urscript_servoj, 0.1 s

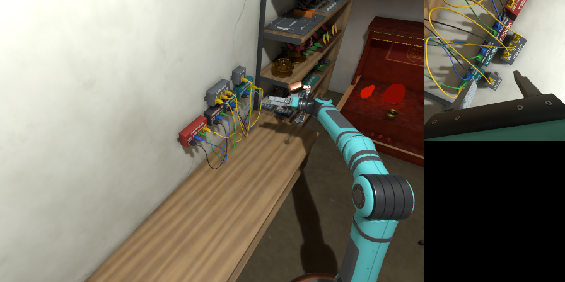R joints 51 12 93 93 70 -60, 722 -480 324, 94 33 -4, -21 67 71, 82. Camera 213 449 1037, 52 -51 -68, -73 -68 -6
servoj([0.8871, 0.2115, 1.6154, 1.6248, 1.2271, -1.0453])
rq_move(65)

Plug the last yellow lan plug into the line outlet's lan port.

servoj([0.8890, 0.1291, 1.7263, 1.6366, 1.1574, -1.2724])
rq_move(35)
